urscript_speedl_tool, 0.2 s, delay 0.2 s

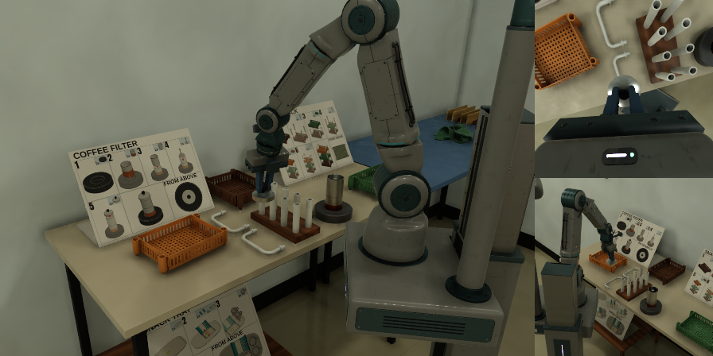R -7 513 1179, -11 97 21, 88 0 47, 16. Base. Camera 1494, 0 38 92, 100 -1 0

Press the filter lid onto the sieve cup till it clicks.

speedl(in_tool([0.074, 0.217, -0.043, 0.00, 0.00, 0.00]), a=5)
rq_move(236)
set_base([0.000, 0.000, 0.00])
